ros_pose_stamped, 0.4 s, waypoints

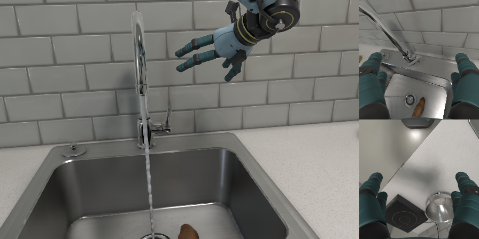R 459 14 367, 0 0 -100, 0 100 0, 112, tips 19 -66 131, 19 66 131, -19 66 131, -19 -66 131. L 456 598 238, 19 81 -56, 87 -40 -28, 112, tips 19 66 132, 19 -66 131, -19 -66 131, -19 66 131. Camera -117 206 354, 72 60 -34, 63 -78 -3
right_pose: {position: {x: 0.4585, y: 0.0137, z: 0.3674}, orientation: {x: 0.000, y: -1.000, z: 0.001, w: 0.001}}
right_gripper: {position: 0.1117}
right_thumb: {thumb_x: 0.0186, thumb_y: -0.0658, thumb_z: 0.1312}
right_index: {index_x: 0.0186, index_y: 0.0657, index_z: 0.1312}
right_middle: {middle_x: -0.0186, middle_y: 0.0657, middle_z: 0.1312}
right_ring: {ring_x: -0.0186, ring_y: -0.0657, ring_z: 0.1312}
left_pose: {position: {x: 0.4558, y: 0.5976, z: 0.2377}, orientation: {x: -0.775, y: -0.423, z: -0.312, w: 0.352}}
left_gripper: {position: 0.1117}
left_thumb: {thumb_x: 0.0186, thumb_y: 0.0656, thumb_z: 0.1316}
left_index: {index_x: 0.0186, index_y: -0.0663, index_z: 0.1311}
left_middle: {middle_x: -0.0186, middle_y: -0.0658, middle_z: 0.1312}
left_ring: {ring_x: -0.0186, ring_y: 0.0658, ring_z: 0.1312}

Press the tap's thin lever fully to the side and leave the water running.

finished: true
